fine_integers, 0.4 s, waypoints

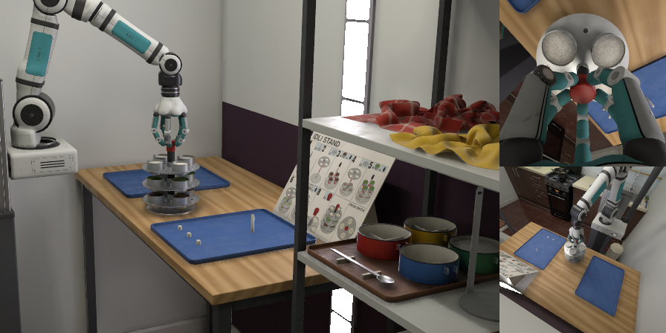R 463 -126 229, 0 0 -100, 8 -100 0, 31, tips 0 -24 146, 22 -8 146, 14 19 146, -14 19 146, -22 -7 146. Base. Camera -348 -2233 707, 45 86 -24, 89 -46 2
46267,-12622,22895,31378,1310,-9,3074,0,-2358,14573,2201,-802,14578,1375,1869,14633,-1374,1885,14618,-2243,-723,14591,0,0,0

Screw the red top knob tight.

46303,-12643,22956,31123,-4214,-27,1603,0,-1051,13915,319,101,13480,-113,271,13514,-360,90,13617,-244,-313,13591,-7,-16,0
